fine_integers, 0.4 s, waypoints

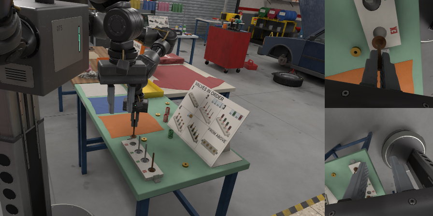R 419 -292 411, 0 0 -100, -87 -50 0, 36. L 356 166 120, 0 0 -100, -99 -17 0, 6. Base. Camera 593 -883 697, -10 91 -41, 98 16 11
41935,-29173,41106,-27198,15674,-6,3592,35562,16558,12022,-24006,20234,24,615,0,0,0

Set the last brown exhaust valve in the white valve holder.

41909,-29067,41171,-27199,15675,-18,3592,35539,15552,11910,-23969,20291,-10,0,1,0,5
